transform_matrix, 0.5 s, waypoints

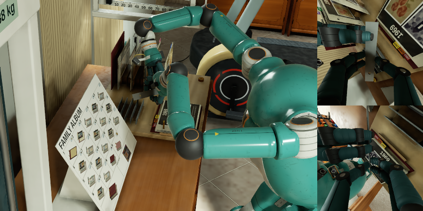R 426 -270 143, -25 60 -76, 29 -70 -65, 0, tips 0 -9 145, 12 8 147, -12 8 147. L 469 -236 138, 27 -66 -70, -27 65 -71, 20, tips 0 19 145, 12 -18 146, -12 -18 147. Base. Camera 691 1389 1104, -13 -84 -53, -99 12 5
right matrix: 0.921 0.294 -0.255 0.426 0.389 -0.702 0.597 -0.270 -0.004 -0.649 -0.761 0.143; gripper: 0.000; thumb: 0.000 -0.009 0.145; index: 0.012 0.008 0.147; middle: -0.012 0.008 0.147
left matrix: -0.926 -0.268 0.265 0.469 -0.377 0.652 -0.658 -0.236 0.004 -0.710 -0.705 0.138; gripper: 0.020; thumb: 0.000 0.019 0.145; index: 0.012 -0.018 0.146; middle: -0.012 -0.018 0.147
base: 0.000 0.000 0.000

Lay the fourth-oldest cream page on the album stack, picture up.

right matrix: 0.921 0.294 -0.255 0.426 0.389 -0.702 0.597 -0.271 -0.003 -0.649 -0.761 0.143; gripper: 0.012; thumb: 0.000 -0.014 0.145; index: 0.012 0.013 0.147; middle: -0.012 0.013 0.147
left matrix: -0.926 -0.268 0.265 0.469 -0.377 0.652 -0.658 -0.236 0.004 -0.710 -0.704 0.138; gripper: 0.006; thumb: 0.000 0.014 0.144; index: 0.012 -0.015 0.146; middle: -0.012 -0.013 0.146
